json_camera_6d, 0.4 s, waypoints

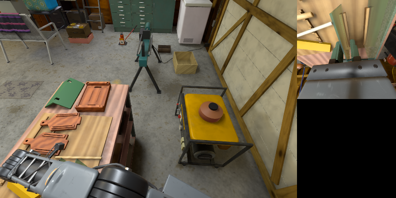R -364 315 522, 0 67 74, 100 5 -5, 22. Base. Head 28 48. Camera 1556, 0 -67 -74
{"arm": {"position": [-0.364, 0.315, 0.522], "rotation": [0.066, -0.743, 0.666, 0.998, 0.047, -0.046], "gripper": 0.022}, "base": [0.000, 0.000, 0.000], "head": [0.490, 0.838]}

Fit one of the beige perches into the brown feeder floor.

{"arm": {"position": [-0.366, 0.309, 0.514], "rotation": [0.066, -0.743, 0.666, 0.998, 0.048, -0.046], "gripper": 0.030}, "base": [0.000, 0.000, 0.000], "head": [0.489, 0.838]}
